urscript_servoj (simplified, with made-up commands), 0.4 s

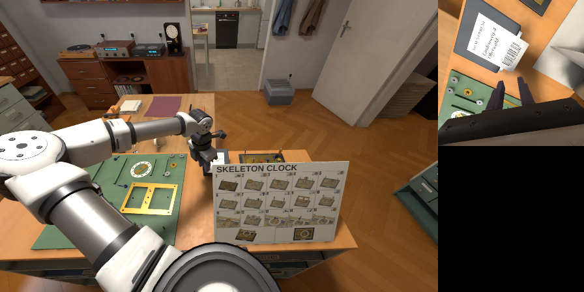R joints -63 107 101 118 79 72 -3, 670 45 123, 0 0 -100, -74 -67 0, 28. Torso joints 669. Base. Camera 251 -2 662, 70 -2 -71, -3 -100 0
servoj([-1.1031, 1.8702, 1.7659, 2.0539, 1.3828, 1.2626, -0.0528])
rq_move(190)
set_torso([0.669])
set_base([0.000, 0.000, 0.0000])

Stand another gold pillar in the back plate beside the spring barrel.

servoj([-1.3715, 1.8753, 1.7736, 2.1077, 1.3975, 1.2472, 0.1709])
